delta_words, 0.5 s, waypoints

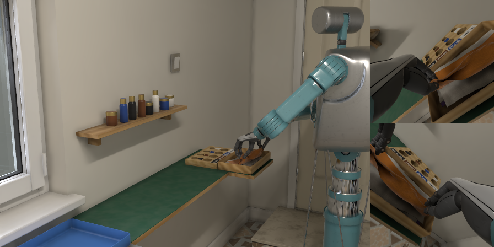R 385 604 2232, -15 98 8, -87 -17 46, 0, tips 16 37 125, 23 48 125, 5 47 125. L 273 609 2073, -15 99 8, 87 17 -46, 1, tips 15 -41 123, 21 -56 125, 4 -57 124. Base. Camera 678, 0 21 98, 100 1 0

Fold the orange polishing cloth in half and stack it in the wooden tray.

R right 9 down 13 near 5t501521492i496487493m500494496 L right 9 down 9 near 4 close 1t502485494i499512495m500504498 B500500500
